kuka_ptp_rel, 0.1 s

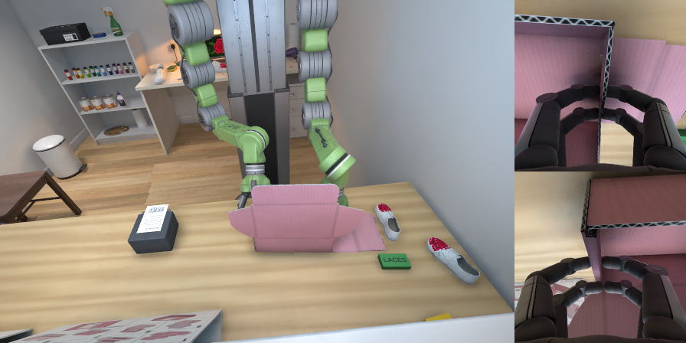R joints -31 -16 19 99 4 -88 -24, 488 -55 67, 58 -7 -81, 13 99 1, 11, tips 18 -17 132, 18 10 131, -18 12 126, -18 -4 126. L joints -4 6 13 81 41 -120 -51, 510 168 23, 6 -1 -100, 9 100 0, 0, tips 19 9 130, 18 -6 130, -18 -7 130, -18 7 130. Torso joints 722. Base. Camera 983 -29 683, -77 -1 -64, 6 99 -9

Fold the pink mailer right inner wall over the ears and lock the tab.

R: PTP_REL {A1 0.06, A2 0.06, A3 0.00, A4 -0.08, A5 0.15, A6 -0.21, A7 0.09}
R: GRIP(27.9)
R: SET_index({index_x 0.0, index_y 2.2, index_z -0.1})
R: SET_middle({middle_x 0.0, middle_y 1.9, middle_z 0.9})
R: SET_ring({ring_x 0.0, ring_y -3.6, ring_z 1.4})
L: PTP_REL {A1 -0.01, A2 -0.04, A3 0.02, A4 -0.03, A5 -0.05, A6 0.08, A7 -0.03}
